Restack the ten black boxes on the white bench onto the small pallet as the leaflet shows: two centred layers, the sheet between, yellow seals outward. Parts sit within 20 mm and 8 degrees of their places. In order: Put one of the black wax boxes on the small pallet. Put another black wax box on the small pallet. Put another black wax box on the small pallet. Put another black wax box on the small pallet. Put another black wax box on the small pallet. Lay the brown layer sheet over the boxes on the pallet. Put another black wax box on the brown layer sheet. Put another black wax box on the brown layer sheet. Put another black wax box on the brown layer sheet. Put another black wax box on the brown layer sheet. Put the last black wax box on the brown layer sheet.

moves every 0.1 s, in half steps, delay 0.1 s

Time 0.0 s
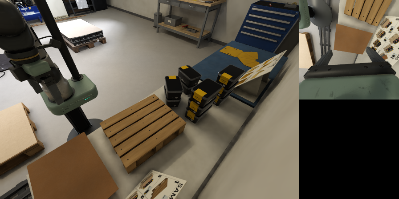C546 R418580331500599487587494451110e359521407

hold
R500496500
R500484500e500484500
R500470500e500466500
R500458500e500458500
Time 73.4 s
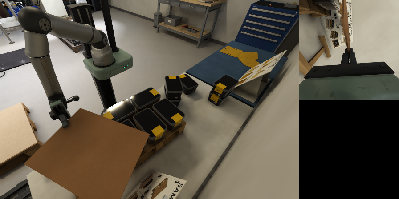C546 R415628332566500425500400500002e393541395

R556494507500464500500
R555494509500466498500
R553494509500466498500
R553494509498466500500
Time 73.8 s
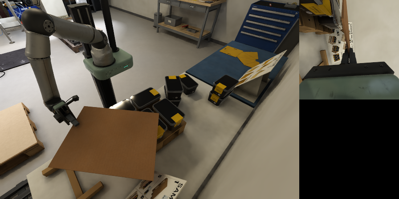C546 R426627334582500443500400500002e397542393

R553496509500466500500
R553496509500466500500
R551494509500464500500
R551496509500466498500
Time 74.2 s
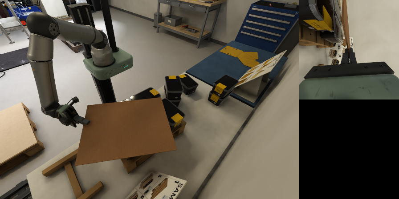C546 R438626336595501468501400500002e402545391

R551500511500466498500
R551504511500466498500
R547512508500468498500
R543518508500470500500
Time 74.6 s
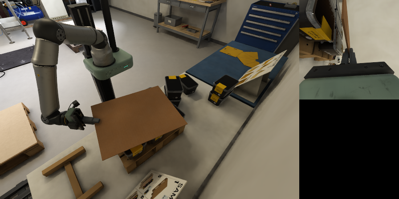C546 R449626338600500494500400500002e407551387

R532522507500478500500
R518522504500488500500
R506514501
hold
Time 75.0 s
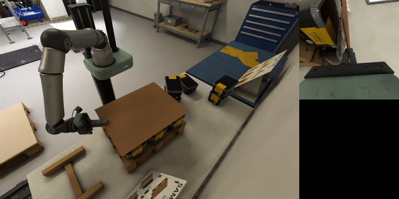C546 R455631339600500509500400500002e410557384

hold
R498512502
R498524502
R500528500500500498500
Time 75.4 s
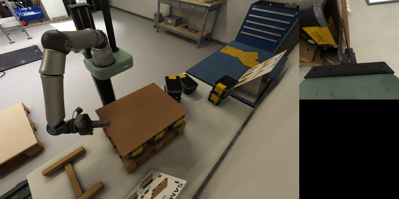C546 R455633339600500509500400500002e410559384

R500528500
R500522500
R500516500
hold
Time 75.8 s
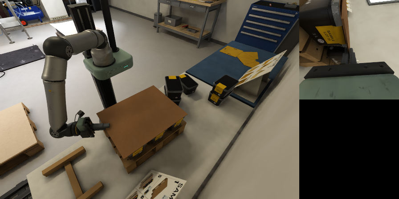C546 R455638339600500509500400500002e409563382

hold
R500504500500500502518
hold
hold
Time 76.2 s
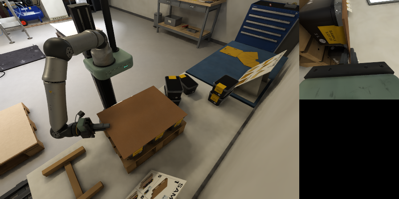C546 R455639339600500509500400500020e409563382

hold
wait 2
R488500497
R475500492
R459500484
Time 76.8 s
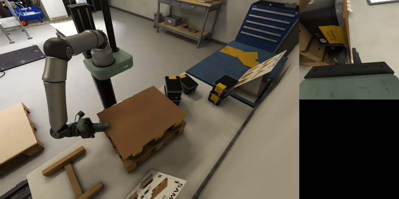C546 R453639339600500509500400500020e408564382

R450498479e460514502
R451488482e449508505
R461474484e463492509
R486446495502502500500
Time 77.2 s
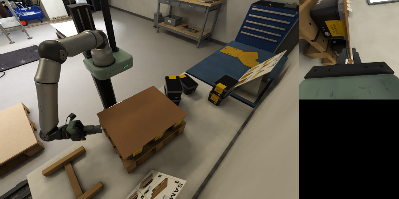C546 R443637335600500509500400500020e399565383

R512422505504504502540
R527408512508504505540
R539412518512506505540
R558434527517512508540
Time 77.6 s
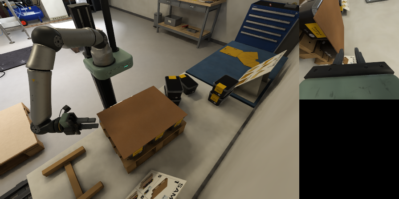C546 R446620336600502506503400495060e403546390

R575460537523516510540
R584484544525518510521
R586500546527520510500
R586504548527520510500
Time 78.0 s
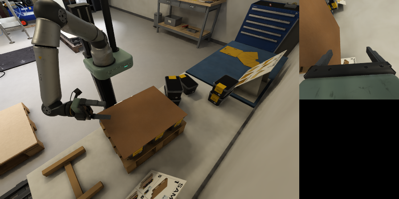C546 R465612346599511492508404474110e414530399

R584506550527520510500
R580506551529520509500
R580506553530520507500
R578506553528522506500
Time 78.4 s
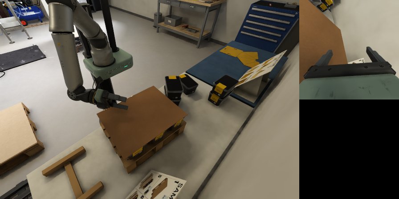C546 R482614356596519481509411454110e423520408

R578506553528522506500
R575508555528522504500
R571510557528522503500
R569510558528524503500
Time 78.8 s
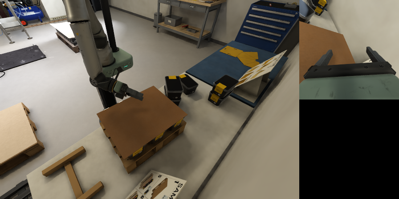C546 R499615368591528470502424435110e432514416

R571508559528524503500
R569508558526522502500
R565510560526524500500
R565512562526524498500
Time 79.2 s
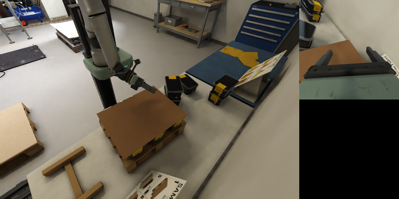C546 R514617381585536461490439421110e442511425

R565512562526524498500
R563510564526526498500
R558510565526526498500
R558512565526526498500
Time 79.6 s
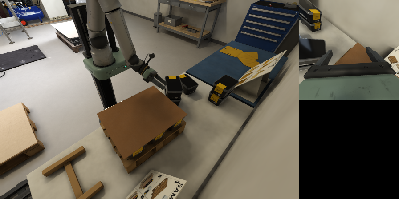C546 R528620396577544454473457414110e453510433

R558512565524526496500
R556512567524526496500
R554512569524526496500
R554512569525526494500
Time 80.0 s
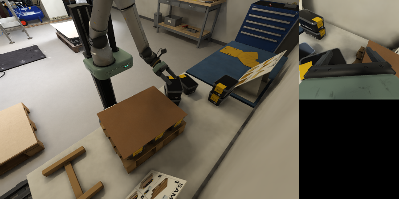C546 R541623411569551449455475414110e463511441

R552512571525526494500
R550510571525526494500
R550510573523526494500e540520524
R550512575523528494500e540524522
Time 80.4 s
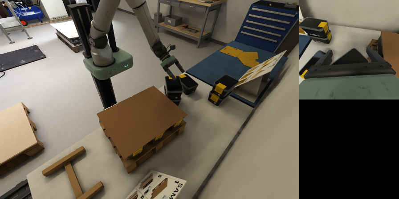C546 R553625427561558446437493422110e472515448

R548512575523528492500e542526524
R547512579521526492500e542528524
R545516578521526492500
R544528574521526492500
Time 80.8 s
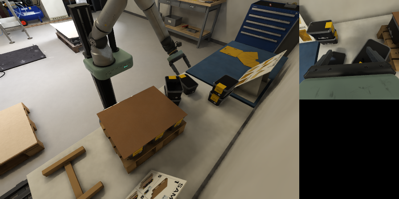C546 R564628444552564444422509438110e482521454

R538544570519524492500
R529568555515520493500
R521584538510514495500
R512576521506506497500
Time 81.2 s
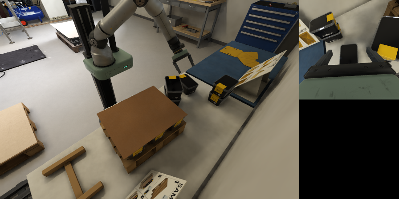C546 R571640458546569444414520454110e495534458

R507554513502502498500
R501532506
R500516502
R500506500
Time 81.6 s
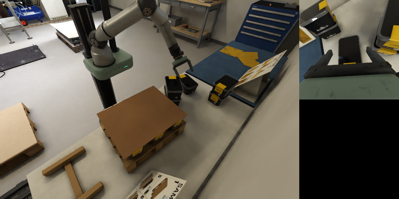C546 R573651461545570444413522456110e499540459

hold
hold
hold
R507516491500502500500
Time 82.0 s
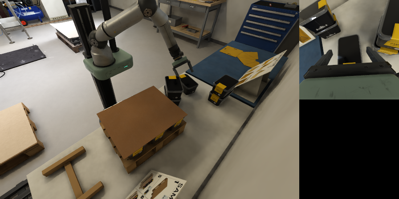C546 R573652460546569444413522456110e499541459

R516534483
R519544486500502500500
R519544494
R516536501500500502500
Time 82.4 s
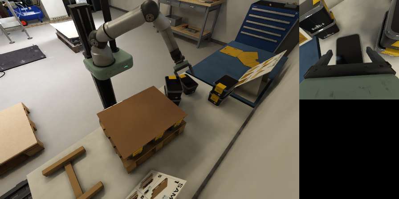C546 R576660458545569444412522458110e504549459

R514524505497500506500
R510520505495500514500
R508522503490500519500
R506526503490500521500
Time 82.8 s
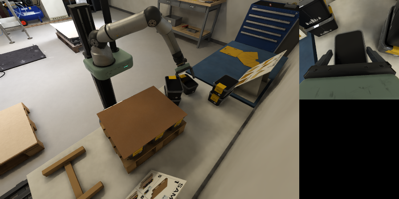C546 R579665459537571440410511457110e507555462

R502526502490498521500
R500518500493498513500
hold
hold
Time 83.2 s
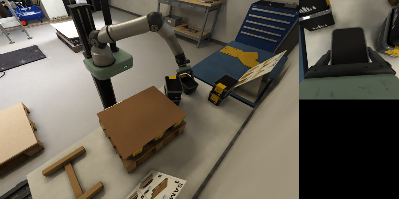C546 R579669459530571437410499456110e509560464

R500500498500500498480
hold
R500500500
hold
hold
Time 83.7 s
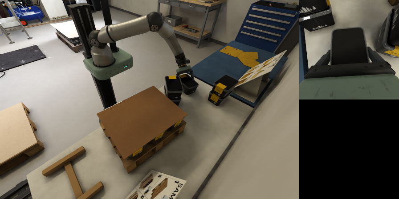C546 R579669459531571437410500456109e509560464

hold
R500484500
R498464498
R497432492500498498500
R493408487500494500500
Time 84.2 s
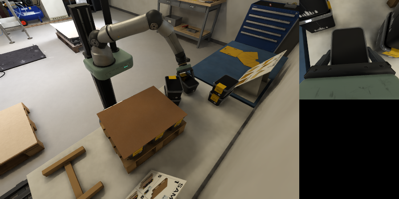C546 R578659457532572438411500455109e507554462

R489394483500492500500e460422472
R488392479500494500500
R488394477498492500500
R486394479498492498500
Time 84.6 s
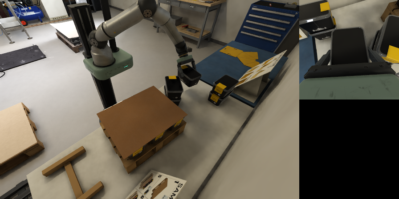C546 R576639453535572440413500450109e496537456

R484392478500492498500
R483398470500490500500
R472426451498482500500
R458458430498474500500
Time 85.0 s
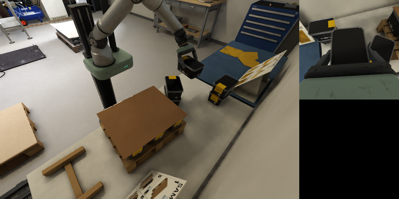C546 R571619446541572444419500442109e481521452

R449476415498470500500
R447484415500468500500
R447488417500468500500
R445486415498470500500
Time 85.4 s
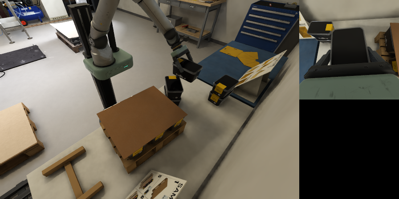C546 R560616427554572456436501423109e464510445

R445486415498470500500
R445488415500470500500e431484460
R443488415500470500500
R445488415498468500500
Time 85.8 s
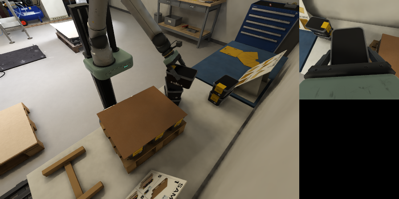C546 R548613408563572470457501410109e448507436

R443488417498468500500
R445488415500468498500
R445486415500468498500
R445484415498470498500
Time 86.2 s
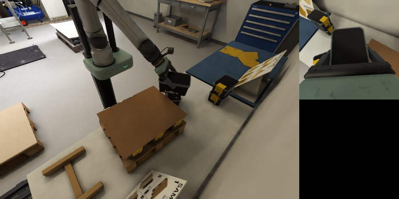C546 R535612390568572488482501402109e429511419

R445484415498470498500
R445486415500468498500e444538453
R445488415500468498500e456540456
R447486417498470498500
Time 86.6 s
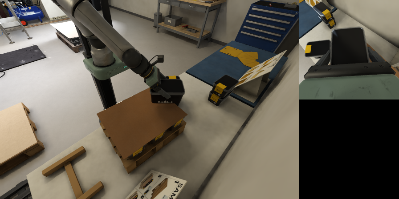C546 R523609371569572505507501400109e416520408

R443488415498470498500
R443488415500468498500
R443488417500470500500
R445488419500470500500
